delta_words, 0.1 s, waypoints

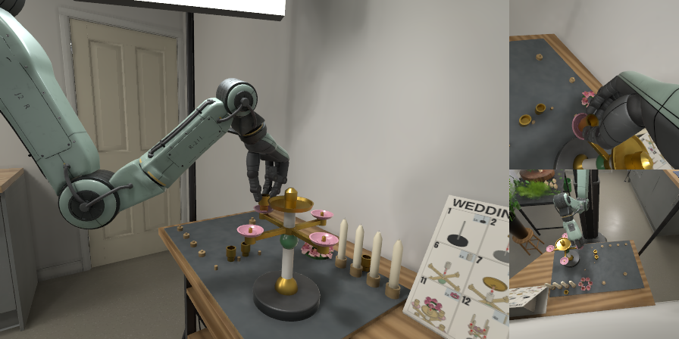R 29 180 664, 0 100 0, 67 0 74, 22, tips 20 35 148, 30 76 150, 8 77 150, -14 48 73. Base. Camera 1277, 0 18 98, 100 -3 0

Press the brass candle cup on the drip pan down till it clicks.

R up 2 tipaway 1 close 15t500501499i500500500m500500500r500500500 B500500500
